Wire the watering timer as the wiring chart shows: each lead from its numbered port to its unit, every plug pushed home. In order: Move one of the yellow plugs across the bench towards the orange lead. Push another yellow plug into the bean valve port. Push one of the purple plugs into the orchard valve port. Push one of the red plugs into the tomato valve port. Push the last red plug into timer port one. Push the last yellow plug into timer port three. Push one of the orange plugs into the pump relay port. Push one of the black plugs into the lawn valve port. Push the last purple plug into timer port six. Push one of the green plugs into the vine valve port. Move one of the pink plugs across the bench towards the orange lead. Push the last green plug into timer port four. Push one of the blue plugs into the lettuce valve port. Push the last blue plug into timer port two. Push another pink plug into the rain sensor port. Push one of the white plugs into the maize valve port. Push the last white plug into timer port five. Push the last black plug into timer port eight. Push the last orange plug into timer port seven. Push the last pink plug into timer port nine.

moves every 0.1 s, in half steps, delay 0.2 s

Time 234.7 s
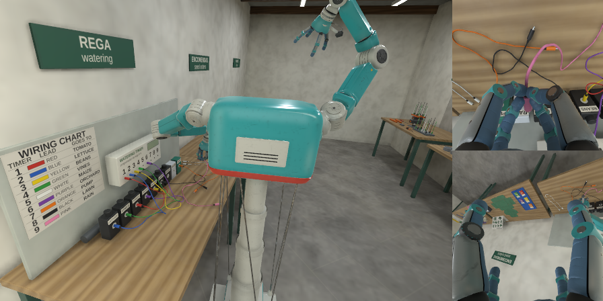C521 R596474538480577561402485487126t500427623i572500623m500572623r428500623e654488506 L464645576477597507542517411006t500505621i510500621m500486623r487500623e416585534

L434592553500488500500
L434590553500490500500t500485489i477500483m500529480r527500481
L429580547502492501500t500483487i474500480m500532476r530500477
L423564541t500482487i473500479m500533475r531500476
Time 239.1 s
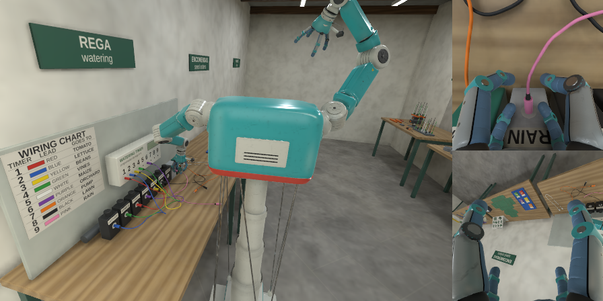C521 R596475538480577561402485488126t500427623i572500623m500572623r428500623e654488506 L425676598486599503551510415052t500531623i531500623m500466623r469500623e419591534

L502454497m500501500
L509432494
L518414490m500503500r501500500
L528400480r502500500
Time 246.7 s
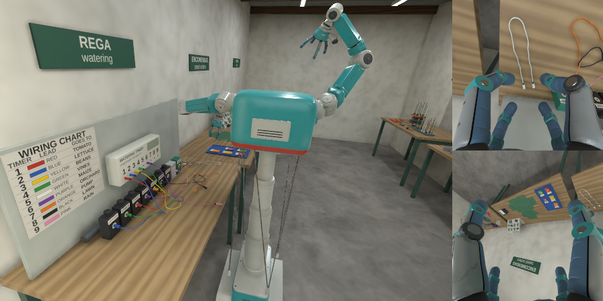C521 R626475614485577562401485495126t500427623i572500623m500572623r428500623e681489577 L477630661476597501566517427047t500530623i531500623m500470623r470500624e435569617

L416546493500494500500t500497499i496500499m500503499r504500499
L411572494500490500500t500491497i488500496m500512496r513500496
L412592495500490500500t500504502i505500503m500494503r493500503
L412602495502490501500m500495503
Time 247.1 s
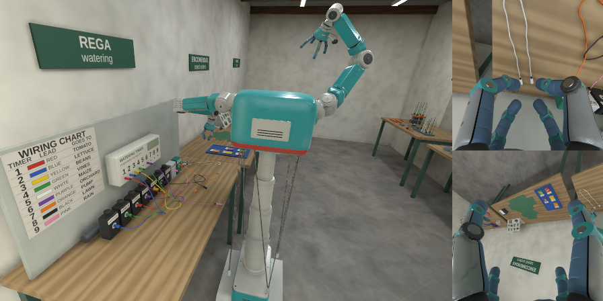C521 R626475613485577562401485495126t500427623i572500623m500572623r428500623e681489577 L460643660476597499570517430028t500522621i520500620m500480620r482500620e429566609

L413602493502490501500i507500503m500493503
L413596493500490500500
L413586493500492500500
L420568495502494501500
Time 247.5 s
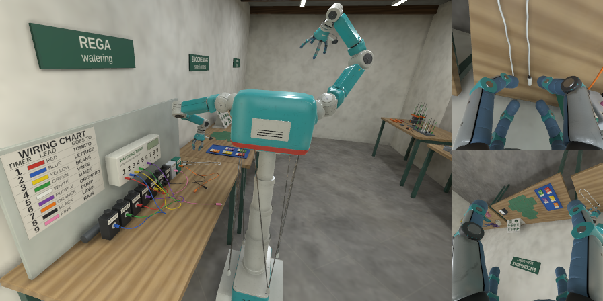C521 R626475613485577562401485495126t500427623i572500623m500572623r428500623e681489577 L443662659476597497574516435040t500527623i526500623m500474623r473500623e429574604

L428552496502494501500
L447540497
L467532495
L486518496
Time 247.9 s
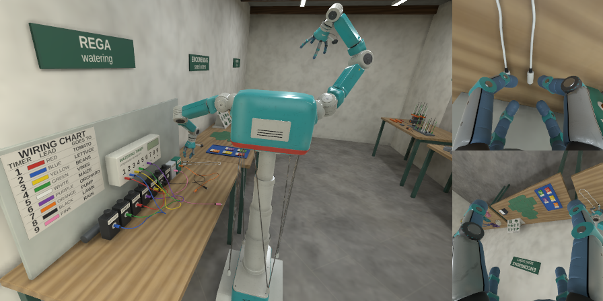C521 R626475613485577562401485495126t500427623i572500623m500572623r428500623e681489577 L427676658476597497577517438041t500527623i527500623m500473623r473500623e431581603

hold
L500496500
hold
hold
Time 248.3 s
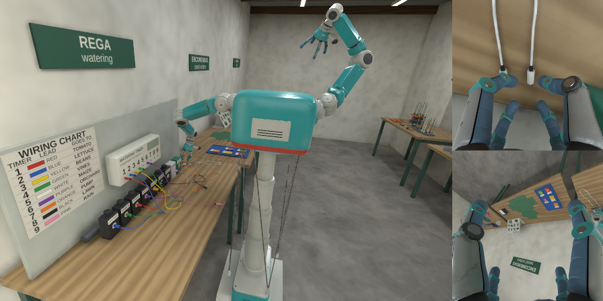C521 R626475613485577562401485495126t500427623i572500623m500572623r428500623e681489577 L426678657476597497577517438041t500527623i527500623m500473623r473500623e432582602

hold
L504500493501502498500
L509504489501504498500
L507504490502504501500
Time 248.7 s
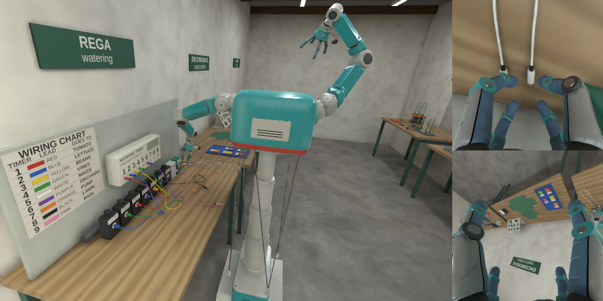C521 R626475613485577562401485495126t500427623i572500623m500572623r428500623e681489577 L426678657476597497576517438041t500527623i527500623m500473623r473500623e431582602

hold
hold
hold
L500506500t500496500i495500500m500505500r505500500
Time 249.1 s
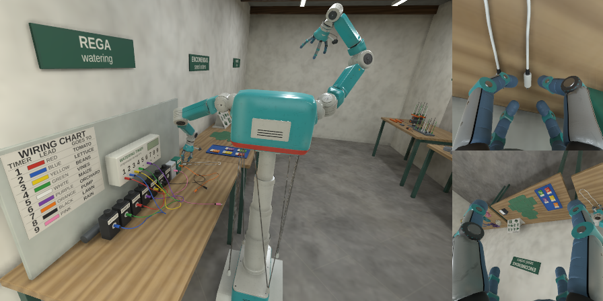C521 R626475613485577562401485495126t500427623i572500623m500572623r428500623e681489577 L427679656476597498575518436041t500527623i527500623m500473623r473500623e431582601

L500524500
L501536498t500496500i495500500m500505500r505500500
L500536500t500496500i494500500m500505500r505500500
L500528500t500496500i495500500m500505500r505500500
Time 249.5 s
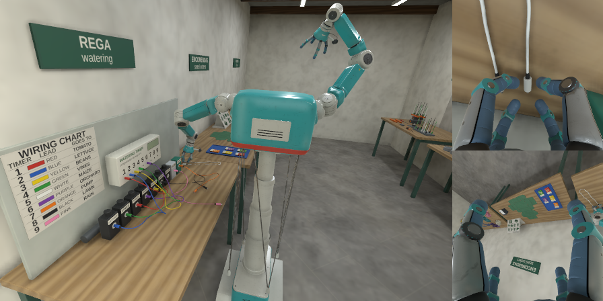C521 R626475613485577562401485495126t500427623i572500623m500572623r428500623e681489577 L427684656476597498575517436033t500523623i523500623m500477623r477500623e433586602

L501518498t500496500i494500500m500505500r505500500
L499508497t500496500i494500500m500505500r506500500
L498504499t500496500i494500500m500505500r506500500
L498504499t500496501i494500500m500506500r506500500
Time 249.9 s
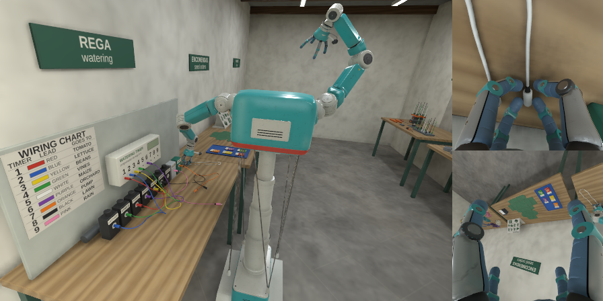C521 R626475613485577562401485495126t500427623i572500623m500572623r428500623e681489577 L427689656476597498575518436022t500518623i516500623m500483623r483500623e436590603

L498504499t500496501i495500500m500506500r506500500
L499506497t500496500i494500499m500501499r501500499
Lt500495500i500500499
Lt500496498i493500496m500509495r510500495
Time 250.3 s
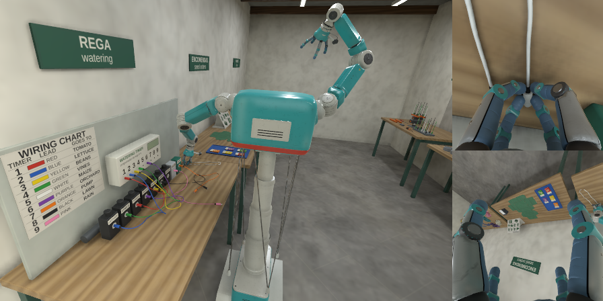C521 R626475613485577562401485495126t500427623i572500623m500572623r428500623e681489577 L427689656476597499575518436014t500513623i511500624m500486624r485500624e436590603

L499506497t500495497i489500494m500514494r514500494
Lt500495497i488500494m500515494r515500494
Lt500494496i487500493m500515493r516500493
Lt500493496i486500493m500516492r517500492
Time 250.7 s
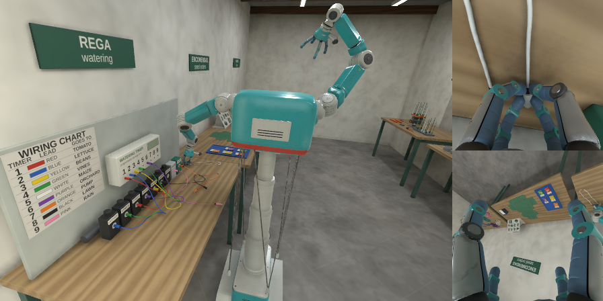C521 R626475613485577562401485495126t500427623i572500623m500572623r428500623e681489577 L427689656476597498575518436012t500511622i510500623m500486623r486500624e436590603

Lt500492496i485500492m500517491r518500491
Lt500491495i484500491m500519490r519500489
Lt500490495i483500490m500520489r520500489
Lt500490494i482500489m500521488r522500488
Lt500489494i481500488m500522487r523500487
Lt500488493i480500487m500523486r524500486
L499494494i479500486m500524485r525500484
L498474492t500487492i478500485m500526484r526500483
L501452477t500487492i478500485m500527483r527500482
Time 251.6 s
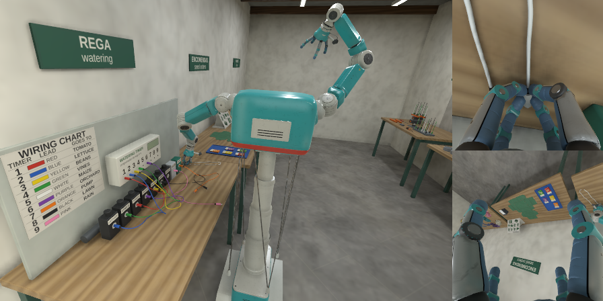C521 R626475613485577562401485495126t500427623i572500623m500572623r428500623e681489577 L427689656476597498575518436009t500509621i508500622m500487624r486500624e436590603

L506436454m500527482
L518436426
L535446403498504499500t500486491i476500482m500529479r530500479
L550460391498508499500t500485490i475500481m500530478r531500478
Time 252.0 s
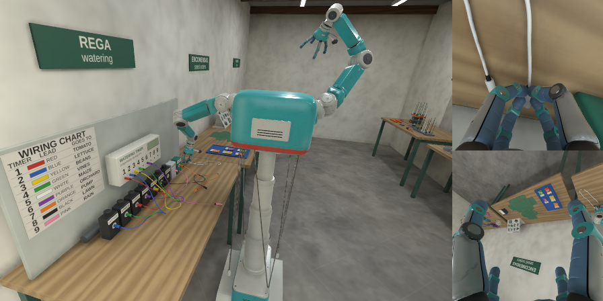C521 R626475613485577562401485495126t500427623i572500623m500572623r428500623e681489577 L429678646475597498575518436008t500508621i507500622m500487624r486500624e428578595

L559468388500510500500i474500479m500531476r532500476
L562474387500512500500t500484489i473500478m500532475r533500475
L557476387498516499500t500487492i477500484m500528481r529500481
L542478382498518499500t500488493i479500485m500527482r528500482
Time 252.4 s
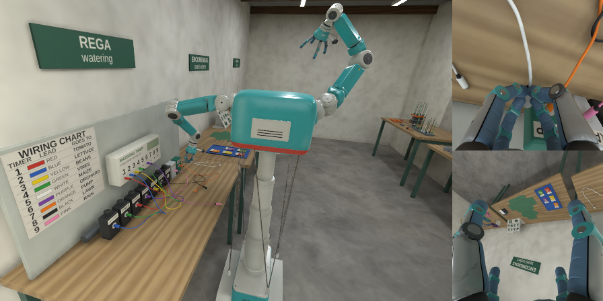C521 R626475613485577562401485495126t500427623i572500623m500572623r428500623e681489577 L440672626476597500571518432008t500508621i507500622m500487624r486500624e422567586

L522478378498520499500e489452466
L496484378500522500500t500488492i478500485e490448467
L471492380500520500500
L449506392500516500500
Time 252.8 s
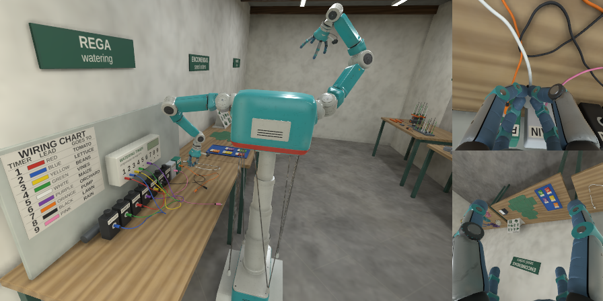C521 R626475613485577562401485495126t500427623i572500623m500572623r428500623e681489577 L447667601476597503560517422008t500508621i507500622m500487624r486500624e420557578

L429524411500512500500
L423536435
L427538462
L436530484
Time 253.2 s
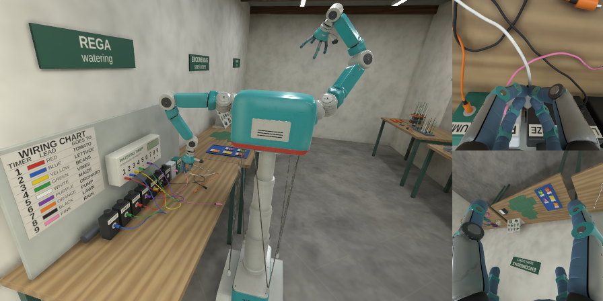C521 R626475613485577562401485495126t500427623i572500623m500572623r428500623e681489577 L434672578477597505552517416008t500508621i507500622m500487624r486500624e420553570

L451518499
L468508505
L486502503
hold
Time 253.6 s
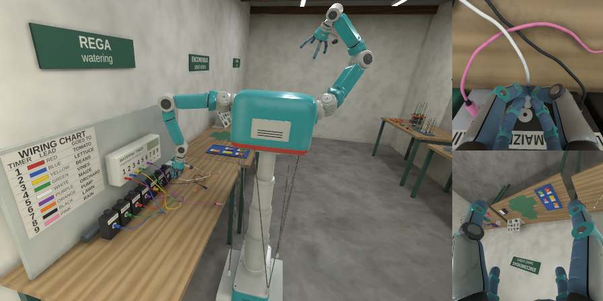C521 R626475613485577562401485495126t500427623i572500623m500572623r428500623e681489577 L423677576477597505552516416008t500508621i507500622m500487624r486500624e420555568

hold
hold
L497492505498502496500
L491488511498502492500
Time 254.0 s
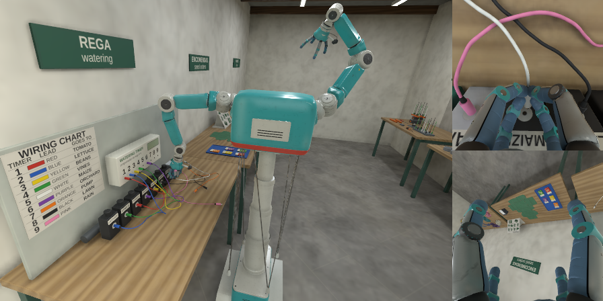C521 R626475613485577562401485495126t500427623i572500623m500572623r428500623e681489577 L422677576477597505552517416008t500508621i507500622m500487624r486500624e420555568

L486490510
L487494506499500497500
L486496503
L486498503t500487492i477500483m500528481r530500480
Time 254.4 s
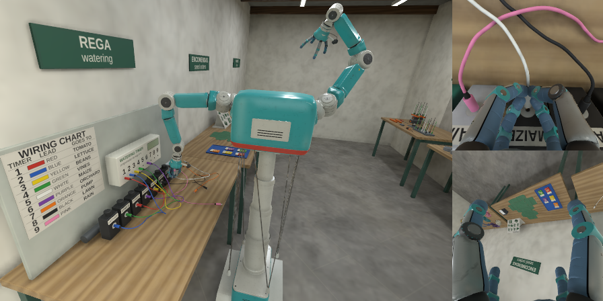C521 R626475613485577562401485495126t500427623i572500623m500572623r428500623e681489577 L421676578481598504552514416007t500508621i507500622m500487624r486500624e420553571

L482498505501502503500t500485489i474500479m500531477r532500476
L480498506t500483487i472500476m500534474r535500473
L477498506501500506500t500482486i470500474m500535472r536500471
L477498506
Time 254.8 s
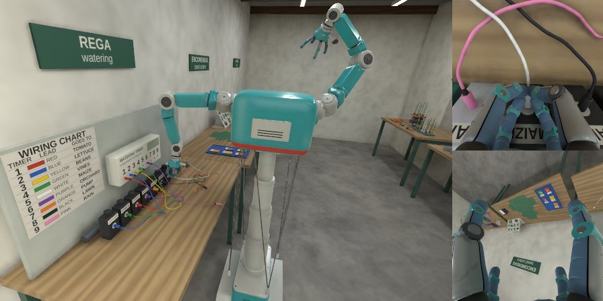C521 R626475613485577562401485495126t500427623i572500623m500572623r428500623e681489577 L419676578482598504551513415007t500508621i507500622m500487624r486500624e420552571

L480498506501500503500t500482487i470500475
L482498505
L488498504
L494498501
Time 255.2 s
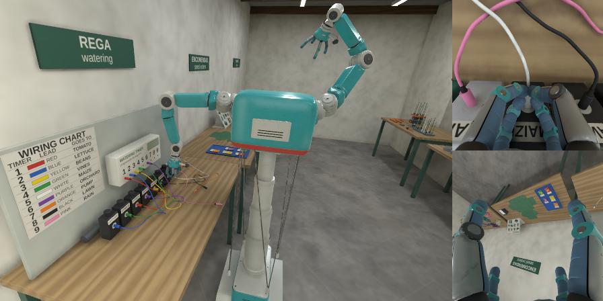C521 R627475613485577562401485495126t500427623i572500623m500572623r428500623e681489577 L418676578481598504551514415007t500508621i507500622m500487624r486500624e420552571

L497498501
L500498500
hold
Lt500484489i473500478m500532476r534500475
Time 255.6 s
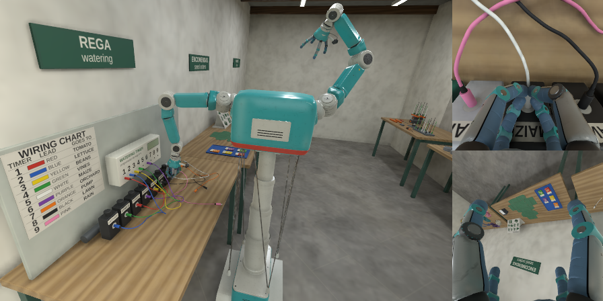C521 R626475613485577562401485495126t500427623i572500623m500572623r428500623e681489577 L418676578480598504551514415007t500508621i507500622m500487624r486500624e420553571

Lt500488492i478500484m500527482r528500481
hold
Li479500485r528500482
Lt500496496i488500491m500517488r518500488
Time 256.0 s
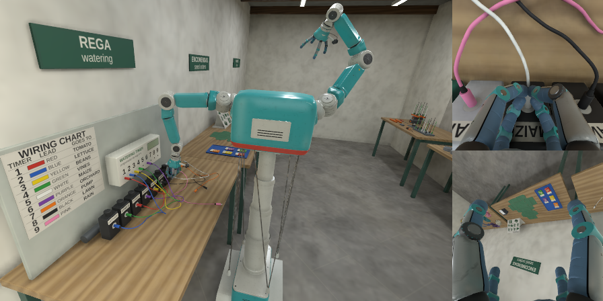C521 R626475613485577562401485495126t500427623i572500623m500572623r428500623e681489577 L418676578480598504551514415007t500508621i507500622m500487624r486500624e420553571

Lt500511501i508500499m500497497r499500497
Lt500518502i522500501m500483499r484500499
L499498502t500520503i525500502m500480500r482500500
Lt500516502m500478501r483500500
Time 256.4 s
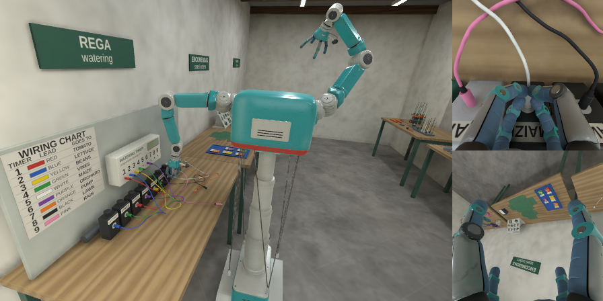C521 R626475613485577562401485495126t500427623i572500623m500572623r428500623e681489577 L419676578480598505551514415018t500517621i513500621m500486622r483500623e420553570

Lt500508501i509500501m500480501
Lt500503500m500482500
Lm500484500
L487494508m500485500
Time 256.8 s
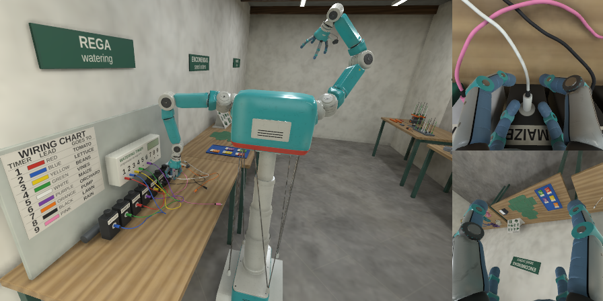C521 R626475613485577562401485495126t500427623i572500623m500572623r428500623e681489577 L420676578480598505551514415046t500531623i531500623m500472623r468500623e420553570

L490490508r500500501
L501480506m500487500r501500501
L517468507m500488500r502500501
L539458521m500491500r502500500
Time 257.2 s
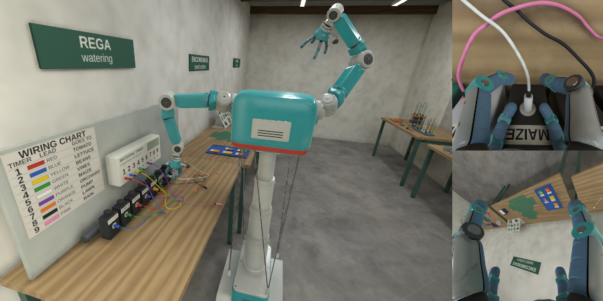C521 R626475613485577562401485495126t500427623i572500623m500572623r428500623e681489577 L421675578480598505551515415052t500531623i531500623m500466622r467500623e420552571

L555456541m500502501
L554464574500504500500m500509501
L548476601500510500500m500510501
L538488613501516498500m500507500
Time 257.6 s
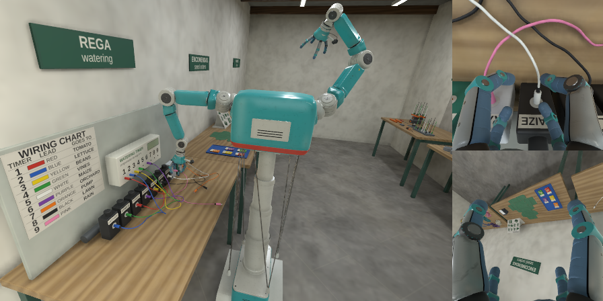C521 R626475613485577562401485495126t500427623i572500623m500572623r428500623e681489577 L430667587479598505550515415057t500531623i531500623m500461623r468500623e420546578

L527494616501522498500
L519498617500524500500
L511502618500526500500m500501500
L504506618502528501500
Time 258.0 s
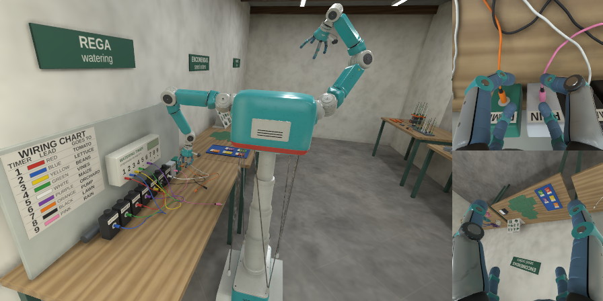C521 R626475613485577562401485495126t500427623i572500623m500572623r428500623e681489577 L436666609480598508539515409050t500531623i531500623m500468623r468500623e421550585

L495506617502528501500
L486508615502526501500
L478512614502524501500
L470516607502522501500
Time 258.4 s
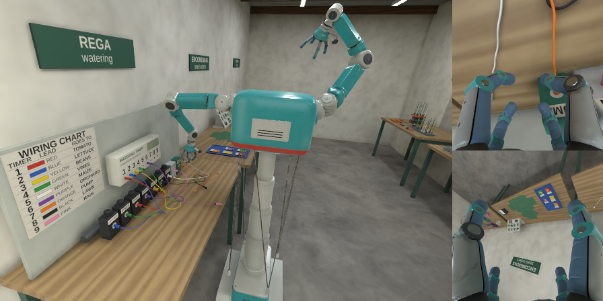C521 R626475613485577562401485495126t500427623i572500623m500572623r428500623e681489577 L436668635482598512521516403050t500531623i531500623m500468623r468500623e423560592

L467520598502518501500
L469524580502512501500e524548540
L473526563502508501500e525542535
L480528542
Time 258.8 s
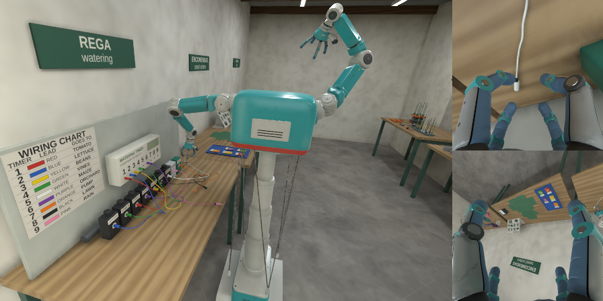C521 R626475613485577562401485495126t500427623i572500623m500572623r428500623e681489577 L429672657483597515507516402049t500531623i531500623m500468623r468500623e427571600

L489528521
L495514508
hold
hold
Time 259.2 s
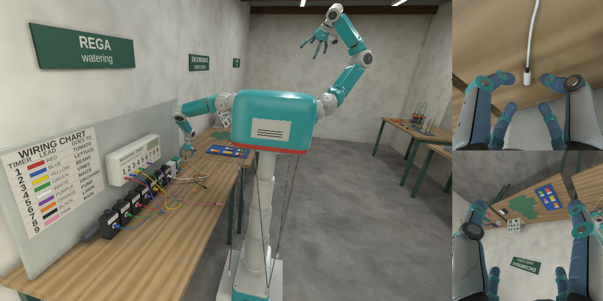C521 R626475613485577562401485495126t500427623i572500623m500572623r428500623e681489577 L425679665483597516504516401049t500531623i531500623m500468623r468500623e431578604

hold
L501508498501502503500t500495500i495500500m500506500r505500500
L503528495501504503500
L504538493502504501500t500495500i494500500m500506500r505500500
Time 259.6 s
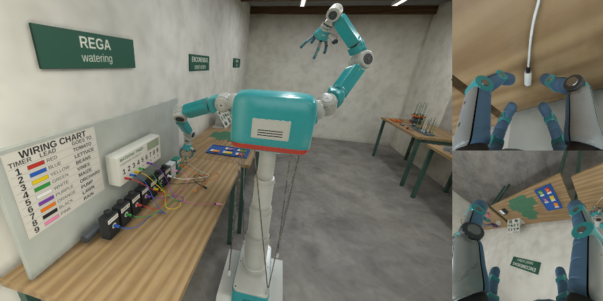C521 R626475613485577562401485495126t500427623i572500623m500572623r428500623e681489577 L425679665482597516504517401048t500530623i531500623m500469623r469500623e431578604

L504538493502504501500t500495500i494500500m500506500r506500500
L503530495t500495500i494500500m500506500r505500500
L501518498499502502500t500495500i494500500m500506500r506500500
L500508500t500495500i494500500m500506500r506500500
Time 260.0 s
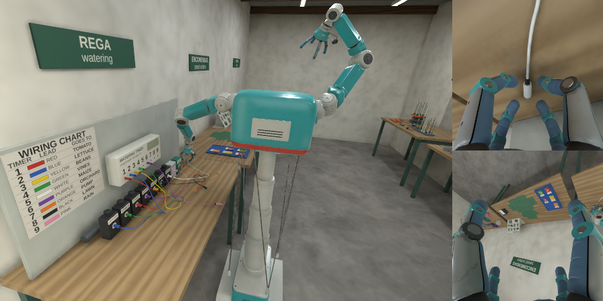C521 R626475613485577562401485495126t500427623i572500623m500572623r428500623e681489577 L426687664482597517501517402035t500524623i524500623m500476624r475500623e434585605

L500504500500500500500t500495500i494500500m500506500r506500500
L499504497i495500500m500506500r506500500
L498504499t500496501i495500500m500506500r506500500
L498506499t500496500i495500500m500506499r506500499
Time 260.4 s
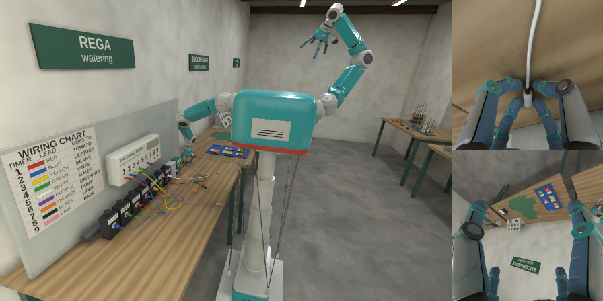C521 R626475613485577562401485495126t500427623i572500623m500572623r428500623e681489577 L426689664482597517500517401022t500517623i517500623m500483624r481500624e435586605

Li495500500m500502499r506500499
Lt500497500i496500500r501500499
Lt500501501i499500500m500502499r502500499
Lt500495498i491500496m500512495r511500495
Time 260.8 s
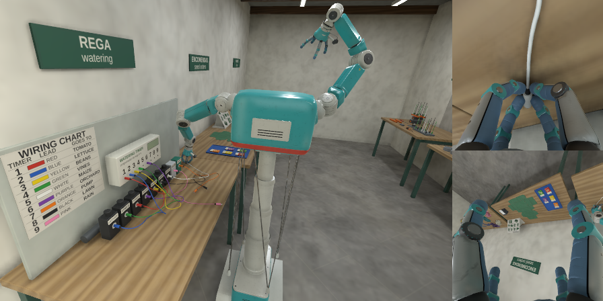C521 R626475613485577562401485495126t500427623i572500623m500572623r428500623e681489577 L426689664482597517500517401014t500513622i512500623m500486624r485500624e435586605

Lt500495497i490500495m500514494r513500494
Lt500494497i489500494m500514494r514500494
L501504498t500493496i488500493m500515492r515500492
Lm500516491r516500491
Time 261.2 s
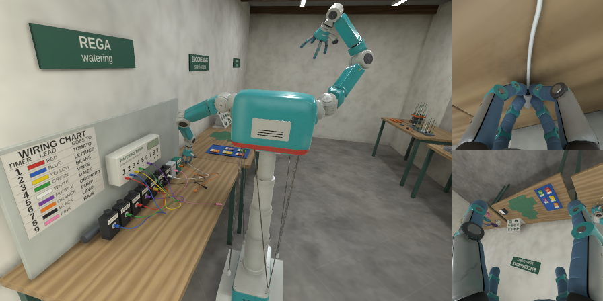C521 R626475613485577562401485495126t500427623i572500623m500572623r428500623e681489577 L426689664482597517500517402011t500511622i510500622m500487624r486500623e435586605

Lt500492496i486500492m500517491r518500491
Lt500491495i485500491m500519490r519500490
Lt500490495i484500490m500520489r520500489
Li483500490m500521488r521500488
L501494498t500489494i482500489m500522487r522500487
L504474498t500488493i481500488m500523486r524500486
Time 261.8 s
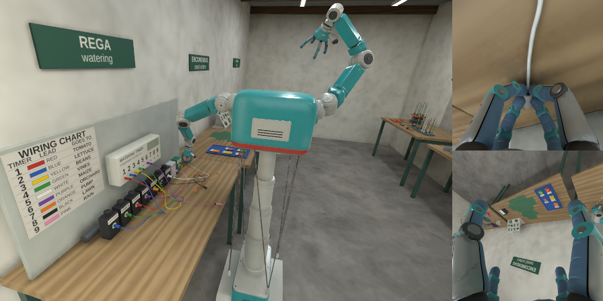C521 R626475613485577562401485495126t500427623i572500623m500572623r428500623e681489577 L426689664481597517500518402010t500511622i509500622m500487623r486500623e435586605

L511446498t500487492i480500486m500525484r525500484
L522420493500504500500i479500486m500526483r526500484
L538406486500510500500t500486492i480500486r527500483
L551402484499518497500t500487492i479500485m500528481r528500481
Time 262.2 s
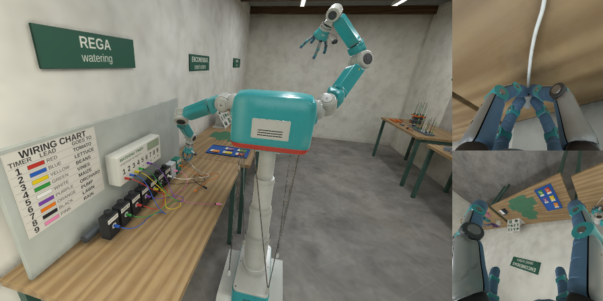C521 R626475613485577562401485495126t500427623i572500623m500572623r428500623e681489577 L429680664482597517499517402008t500509621i507500621m500487624r486500624e430578603

L565404481499528497500t500487492i478500484m500529480r529500480
L575410480498532499500t500486491i477500482m500530478r530500479
L582416477498532499500t500486490i476500481m500531477r531500477
L588420479498532499500t500485489i475500480m500532476r532500476
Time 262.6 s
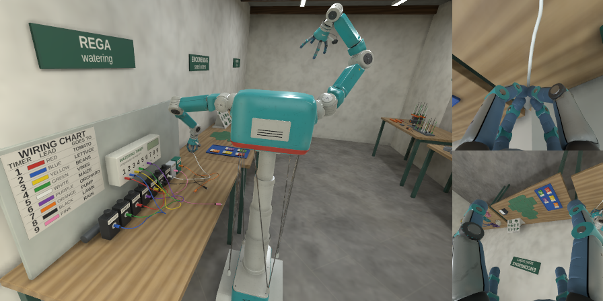C521 R626475613485577562401485495126t500427623i572500623m500572623r428500623e681489577 L443660660486597520481517403007t500508620i507500621m500487624r486500624e425561601

L594426480501530498500t500484489i474500479m500533475r533500475
L600432482501526498500i473500478m500534474r534500474
L603438481500518500500t500485490i475500480m500532476r532500477
L605446483498512499500t500489493i480500486m500526482r527500483
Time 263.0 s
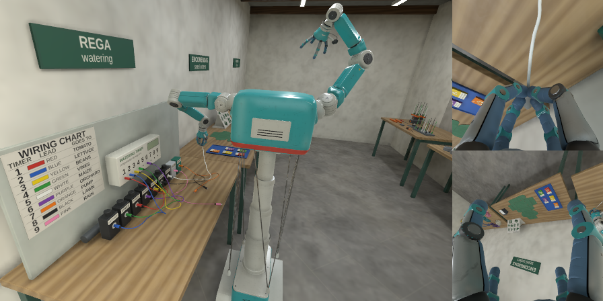C521 R626475613485577562401485495126t500427623i572500623m500572623r428500623e681489577 L463645656491597522461517410007t500507620i507500621m500487624r486500624e425553602

L599458484498506499500
L587468488
L570476491
L553482492
